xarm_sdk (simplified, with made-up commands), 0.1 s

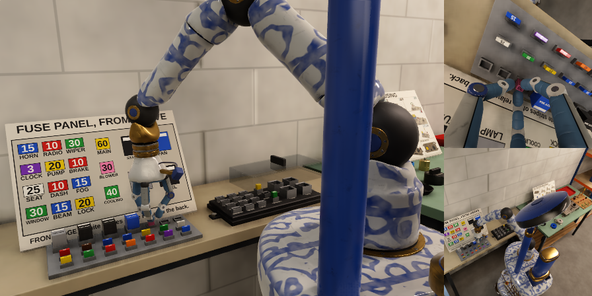R 399 345 41, 0 -1 -100, -20 98 -1, 12, tips 0 -15 145, 12 7 144, -12 7 144. Base. Camera -384 394 376, 94 -27 -22, -29 -96 -3
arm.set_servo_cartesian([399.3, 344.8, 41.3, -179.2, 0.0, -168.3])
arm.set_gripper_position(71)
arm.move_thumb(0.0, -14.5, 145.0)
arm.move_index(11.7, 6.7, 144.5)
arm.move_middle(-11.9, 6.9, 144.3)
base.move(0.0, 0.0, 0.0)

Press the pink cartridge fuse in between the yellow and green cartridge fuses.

arm.set_servo_cartesian([399.4, 345.2, 38.1, -179.2, 0.1, -168.3])
arm.move_thumb(0.0, -13.0, 146.3)
arm.move_index(13.5, 7.8, 146.4)
arm.move_middle(-13.7, 8.1, 146.3)
base.move(0.1, 0.1, 0.0)
